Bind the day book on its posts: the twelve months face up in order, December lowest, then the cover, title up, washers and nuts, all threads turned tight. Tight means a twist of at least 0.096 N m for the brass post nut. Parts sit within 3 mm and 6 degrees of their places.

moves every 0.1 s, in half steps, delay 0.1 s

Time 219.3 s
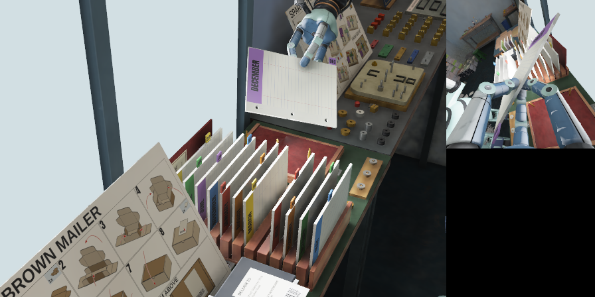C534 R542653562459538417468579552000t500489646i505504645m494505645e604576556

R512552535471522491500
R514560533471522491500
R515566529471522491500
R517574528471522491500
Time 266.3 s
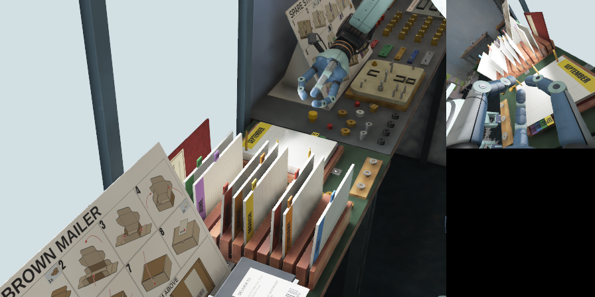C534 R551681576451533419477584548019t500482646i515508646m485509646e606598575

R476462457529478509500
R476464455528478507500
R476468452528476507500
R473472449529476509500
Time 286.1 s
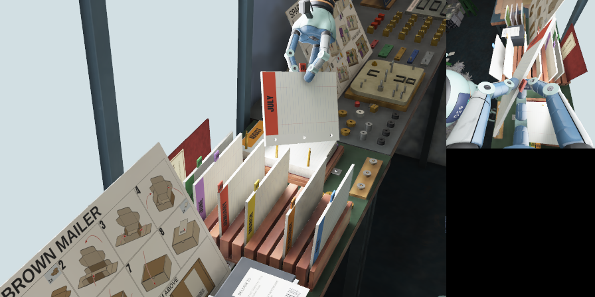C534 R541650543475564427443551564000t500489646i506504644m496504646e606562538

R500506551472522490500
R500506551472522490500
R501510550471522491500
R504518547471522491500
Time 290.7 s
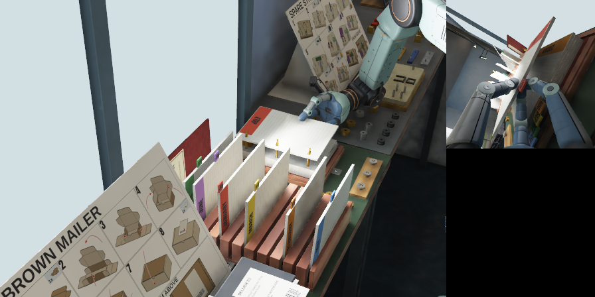C534 R548703583424499435500600499000t500489646i506504644m496504646e608627585

hold
R501500501
hold
hold
hold
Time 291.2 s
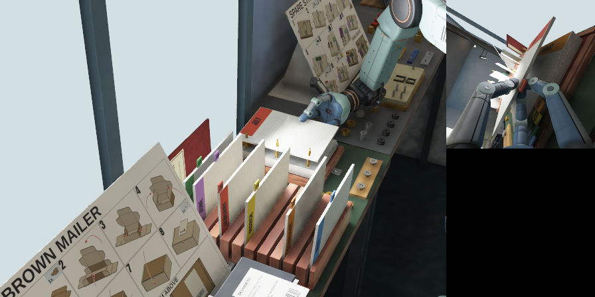C534 R548703583424499435500600499000t500489646i506504644m496504646e608627585

R500502500501500499500t500512494i486492491m514491490
R500502500504500496500t500501500i499500500m501500500
R499502499507500496500t500498500i502501500m498501500
R499502499507500496500t500496500i503502500m497502500
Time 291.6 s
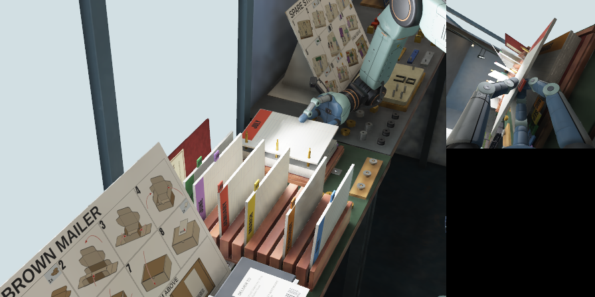C534 R548704583424502435501600502003t500487647i507505645m495505647e608626585

R500502500506500498500t500495499i505502500m492504499
R501502501506500498500t500494500i505503501m491504500
R509500510t500498500i505502501m492503500
R519498521t500501500i503502501
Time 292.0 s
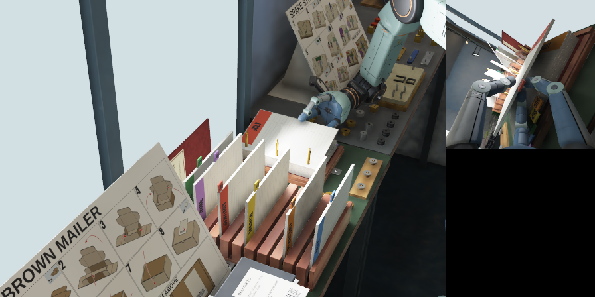C534 R549704583424507436503600506016t500481646i512507646m488509646e608624584

R525498528i502501501
R528496531t500501500
R531488532m500499500
R529480530500498500500
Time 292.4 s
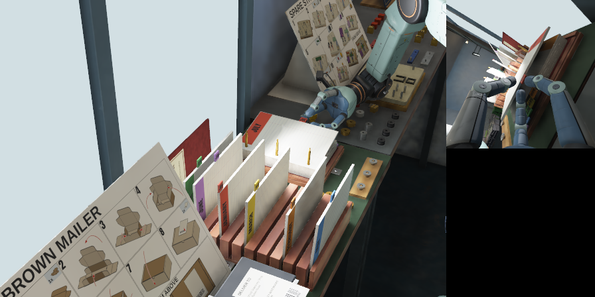C534 R554703589424507436504600506019t500483646i515509647m485509646e612625586

R517466519507494502500
R505452506515488505500
R487450488524482509500
R473458473526476509500
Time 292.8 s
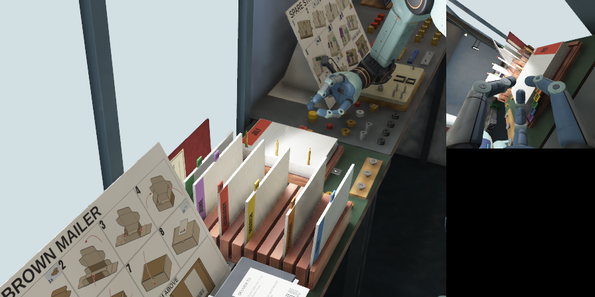C534 R557695592428510432500599515018t500483646i515509647m485509646e615620586

R468460467529476509500
R467460468529476509500
R467460468529476509500
R465458467529476509500
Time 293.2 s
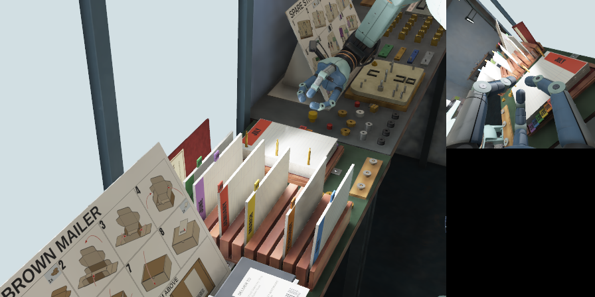C534 R551686585440522423489593535018t500483646i515509647m485509646e609609581

R467458465528476507500
R467460465529476509500
R465462467529476509500
R465462464528476510500
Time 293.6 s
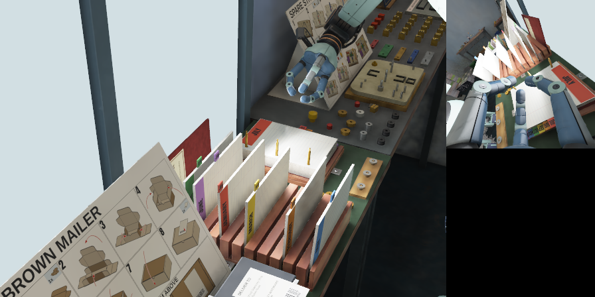C534 R543678577452536420475582552018t500483646i515509647m485509646e603597572

R466466461528478510500
R463470458528478507500
R460474455528476507500
R458476452529476509500
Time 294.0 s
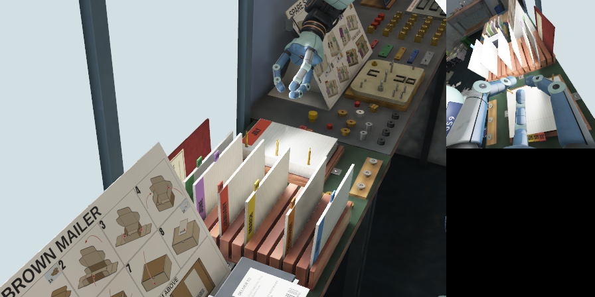C534 R536671568463551422460567563018t500483646i515509647m485509646e598587563

R458480449529478509500
R458482446529476509500
R455486443529476509500
R454490442529478509500
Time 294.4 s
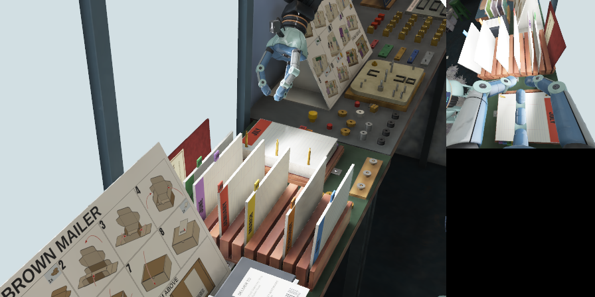C534 R527667556473566429444549567018t500483646i515509647m485509646e594579551

R454492442529478509500
R454490439529476509500
R454490439529476509500
R454492439529476509500
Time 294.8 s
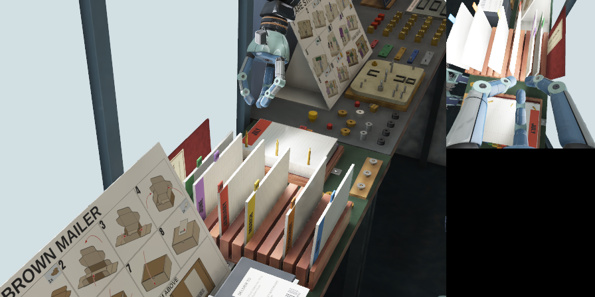C534 R517666543480579442430530565018t500483646i515509647m485509646e591573540

R454492439528478510500
R453496438526478509500
R455512433528478507500
R456528432526478509500
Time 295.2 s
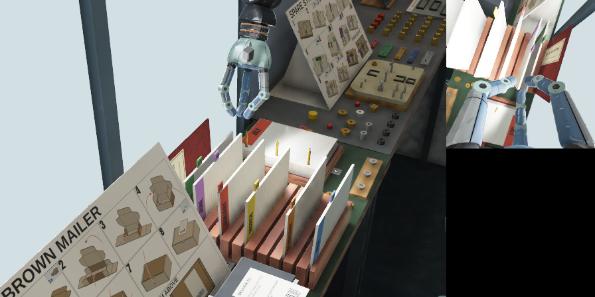C534 R506665530484589456418512556018t500483646i515509647m485509646e588570529

R465536440519484507500
R476538452515488505500
R485530468510492505500
R490520480505496503500
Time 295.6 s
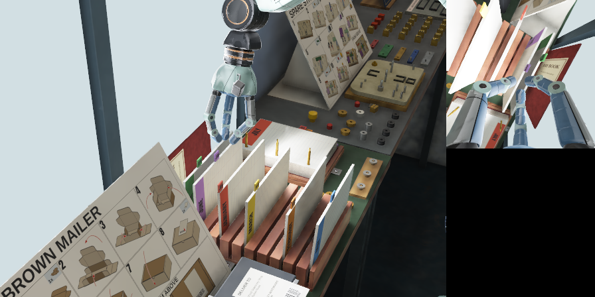C534 R499673518484593468411501546018t500483646i515509647m485509646e583571521

R495508491
hold
R500500500500500500500
hold
R500502500
R497510503
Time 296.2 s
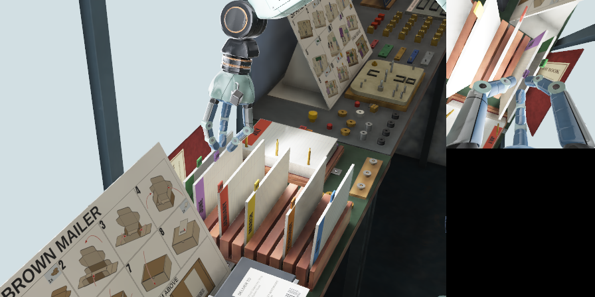C534 R498675516484594469411499545018t500483646i515509647m485509646e581572519

R496522504
R494530502
R496534501t500504500i496497500m503498500
R500528500
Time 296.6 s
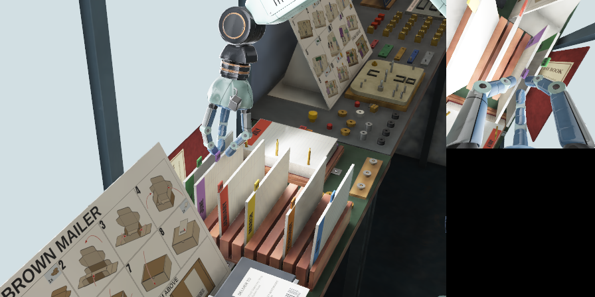C534 R498679517484594469411499545018t500483646i515509647m485509646e579574520

R501522501t500504501i495497500m503498501
R500512500t500504501i495497500m503499501
R500506500t500505500i495497500m504499501
Rt500500499i495497500m505498500
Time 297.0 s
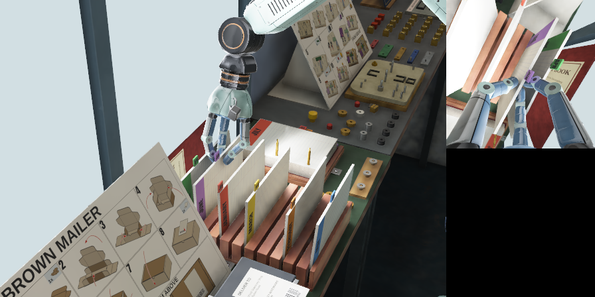C534 R498684517483594469411499546009t500487647i510506647m488506647e577576521

Ri494496499m501500499
Rt500511495i488492492m511493493
Rt500521489i479487482m521488484
R500498500t500527484i473483474m528484477
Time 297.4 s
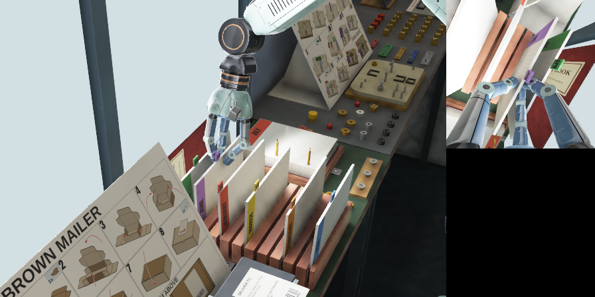C534 R498684517484594469411499546003t500487647i505504647m492505646e577576521

R500486503i474483476m526484478
R501472504t500524485
R504456507t500524485
R505442512
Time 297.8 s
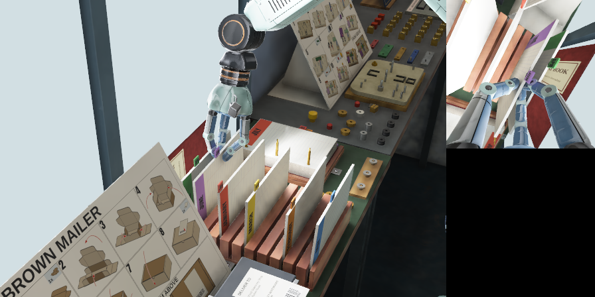C534 R498681517484594469411499546000t500490646i504505646m494505645e579575521

R510428520
R515420529
R519414537
R520408541
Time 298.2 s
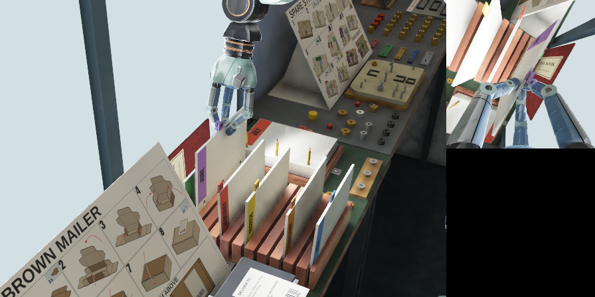C534 R500666522483594469411499546000t500490646i504505646m494505645e585569521

R521404542
R523410544499502499500
R528434544489508496500
R534462545479514492500
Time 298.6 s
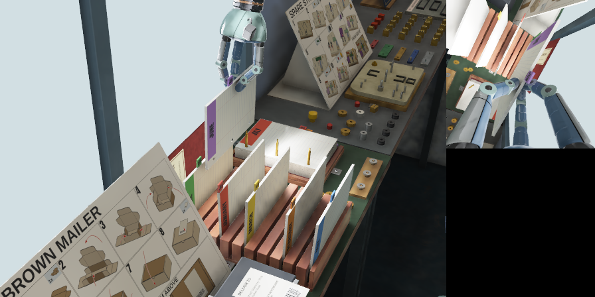C534 R505646531483594469411499546000t500490646i504505646m494505645e594563522

R533488540474518491500
R532506536471520491500
R532514533469522490500
R532516530472522490500
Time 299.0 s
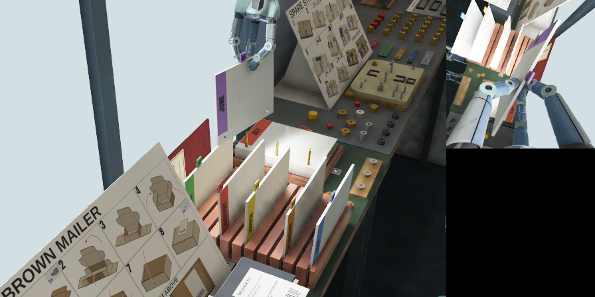C534 R512641539483587454418514556000t500490646i504505646m494505645e596563528

R533514532472520490500
R533512532471520491500
R532514533471522491500
R531514532472522490500
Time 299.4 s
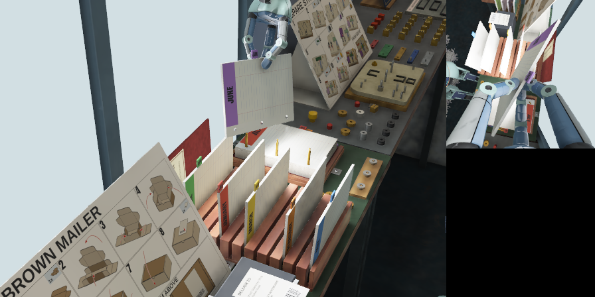C534 R519644546481577439430533563000t500490646i504505646m494505645e597566536

R532514530471520488500
R532514530469520490500
R533514532471522491500
R533514532471522491500
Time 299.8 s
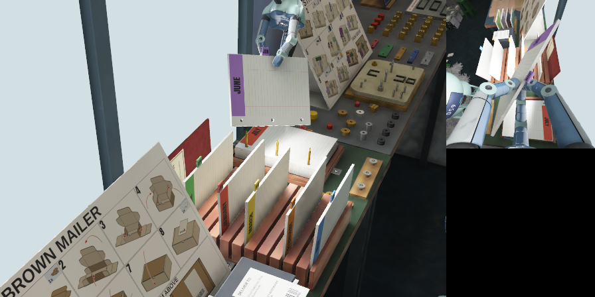C534 R526646553475563427443552564000t500490646i504505646m494505645e598570544

R534514529471520491500
R534516529472520490500
R531518529472520490500
R529524530471522491500
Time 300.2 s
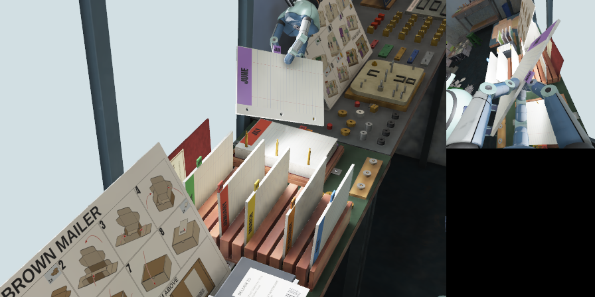C534 R533649559466548419458569559000t500490646i504505646m494505645e600574552

R528532529471522491500
R526538530471520491500
R524548530471520491500
R522554528472522490500
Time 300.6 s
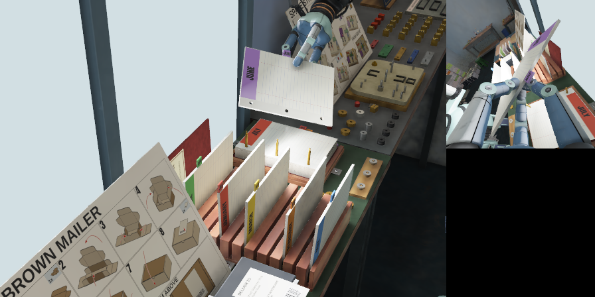C534 R539655566456532416472584547000t500490646i504505646m494505645e602581561

R521562527472522490500
R518568527471522491500
R517572528471522491500
R517574528472520490500
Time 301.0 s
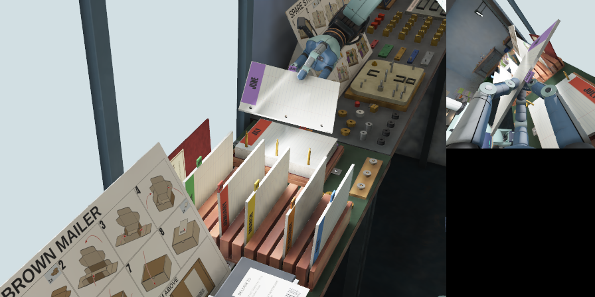C534 R544668572444517419485594531000t500490646i504505646m494505645e604593571

R515576526474520491500
R516572524474520491500
R513562521476518491500
R509550516482516495500
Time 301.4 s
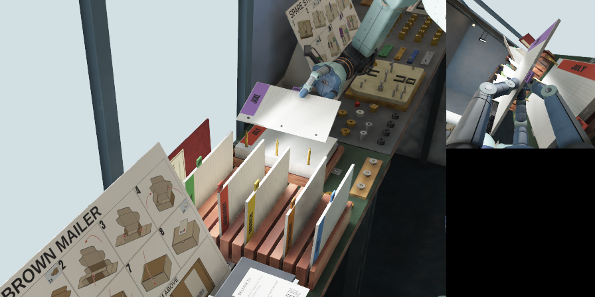C534 R547684579433505426495599512000t500490646i504505646m494505645e606610580

R508536512488512495500
R505522509492506497500
hold
R500502500
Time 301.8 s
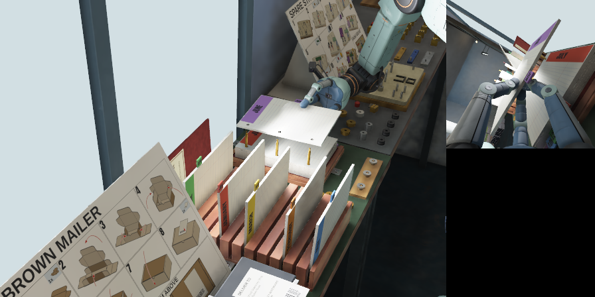C534 R548693582427500432499600501000t500490646i504505646m494505645e608618583

hold
hold
R499506501
R498512504500502503500
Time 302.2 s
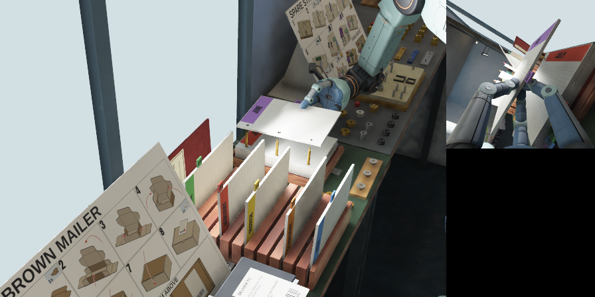C534 R548693582427500432499600501000t500490646i504505646m494505645e608619583

R498512504501502504500
R500510503
R500510503
R500514500
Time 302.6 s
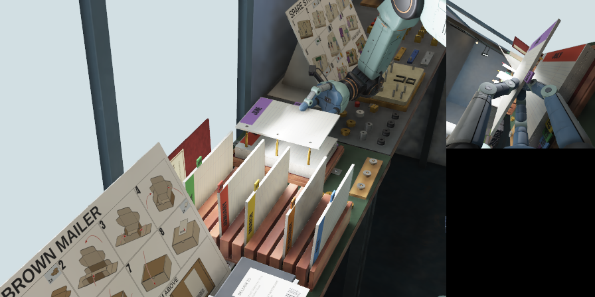C534 R548695583426499433497600501000t500490646i504505646m494505645e608621584

R500514500
R500512500
R499510501
R499510501
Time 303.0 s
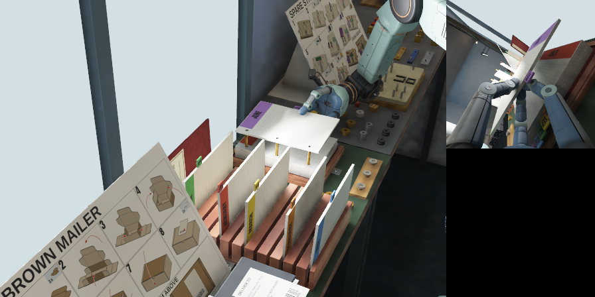C534 R548698583426499433497600501000t500490646i504505646m494505645e608624584

R499508499
R500506497
R503506497
R504506499
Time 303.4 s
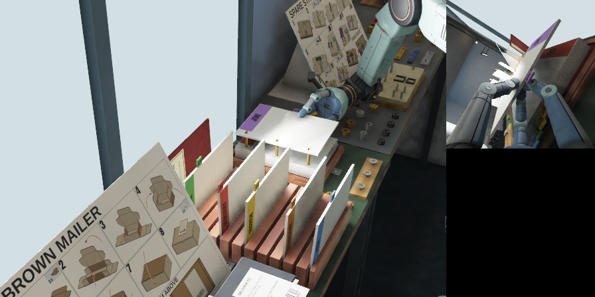C534 R548700583426499433497600501000t500490646i504505646m494505645e607626584

R501506501
R500504503
R500504503
R500506503
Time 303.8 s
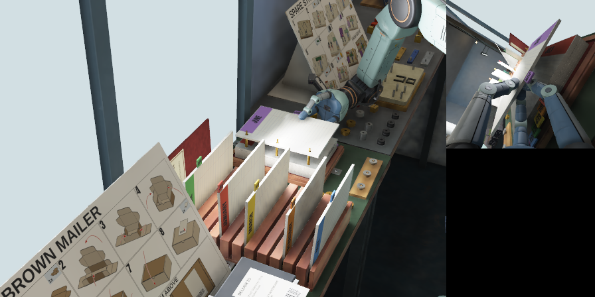C534 R548701583426499433497600501000t500490646i504505646m494505645e608627585

R499506501
R497506500
R499506499
hold
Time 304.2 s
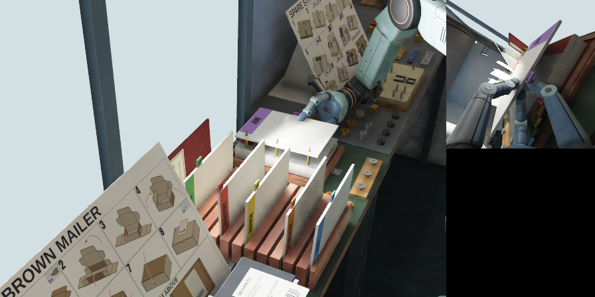C534 R548703583426499433497600501000t500490646i504505646m494505645e607628585

R501502499
hold
R501500501
hold
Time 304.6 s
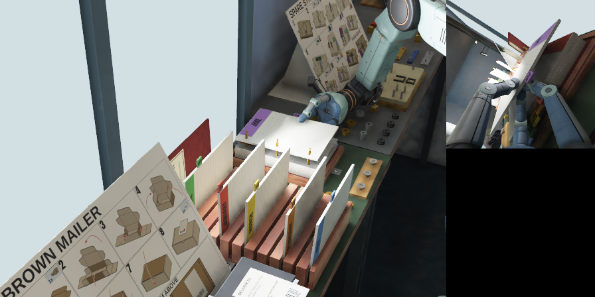C534 R548703583426499433497600501000t500490646i504505646m494505645e607629585

hold
R500500500503500500500t500519490i480486484m520488485
R500500500506500498500t500507497i493495495m507495496
R500498500507500496500t500499500i501500500m499500500
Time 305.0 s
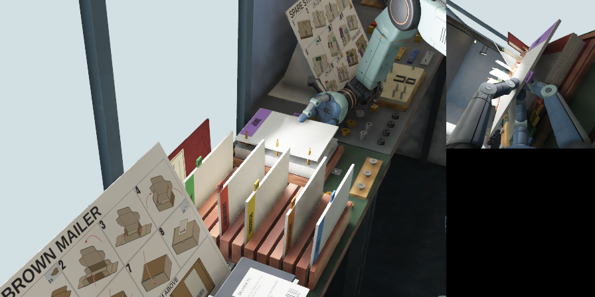C534 R548703583426500433497600503000t500490647i504505646m494505645e607628585

R500498500507500496500t500497499i503502500m497502500
R500498500506500498500t500496499i504502500m496502500
R501498501506500498500t500494499i508503500m495503500
R509500510i509503500m495502501
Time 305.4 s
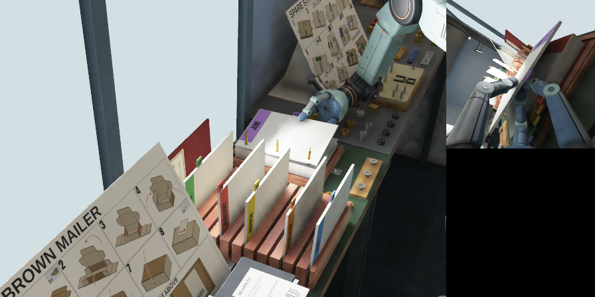C534 R548703583426505433500600508008t500485646i507507646m490507645e608625584

R517498519t500498500i506502500m496501501
R524498527
R528496531i501500501
R531490532m499500500
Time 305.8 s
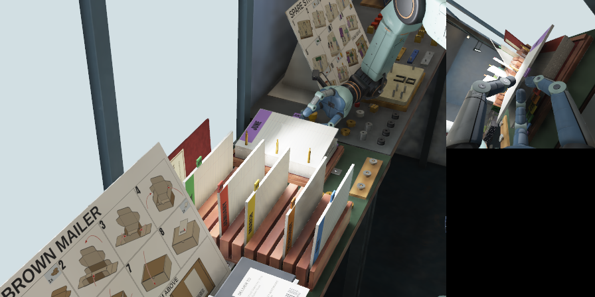C534 R552703588426506433500600509018t500482646i514509646m486508646e610625586

R531480529
R527466516507494502500
R526454499515488505500
R517454477522482507500
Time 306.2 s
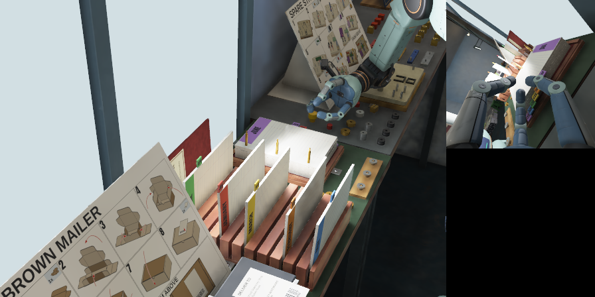C534 R559697592428508431499599513019t500482646i515509647m485508646e615623587

R507458457525478507500
R502460448526476509500
R503462449529476509500
R503462449529476509500
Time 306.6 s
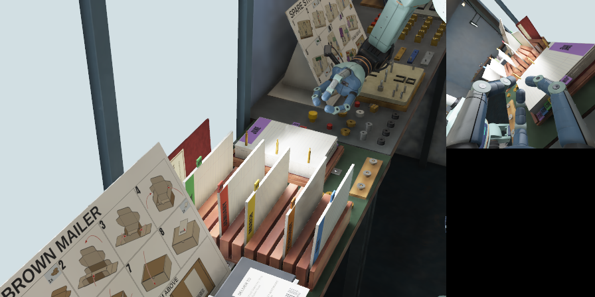C534 R561688582439519423490594531019t500482646i515509647m485509646e613608582

R503460449529476509500
R502460448529476509500
R502462448528478507500
R502462445526478509500
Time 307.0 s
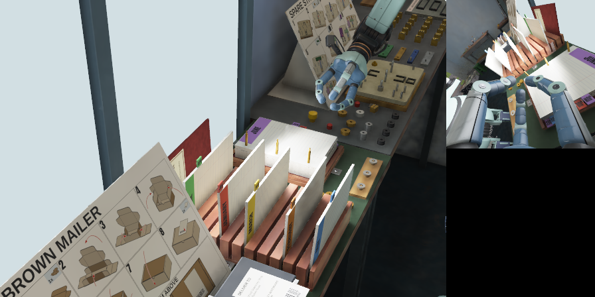C534 R562680571451533420477584549019t500482646i515509647m485509646e610592573

R502464445526476509500
R501468443529476509500
R500470439529476509500
R498474435528476507500
